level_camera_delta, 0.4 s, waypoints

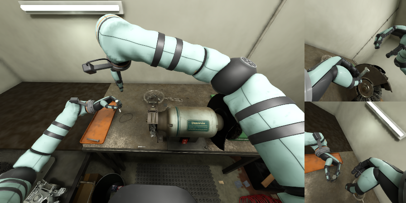R -126 227 333, 0 100 0, -42 0 91, 28, tips 13 19 104, 18 60 106, 3 59 105. L -160 336 331, 88 0 -47, -47 2 -88, 3, tips 12 -31 104, 17 -46 106, 3 -47 105. Base. Head 2 40. Camera 550, 0 68 73, 100 0 0

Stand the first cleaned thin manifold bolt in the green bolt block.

R475515496500501500501t500500500 L501496501495497498497t501486495i499510496m500506497 B500500500
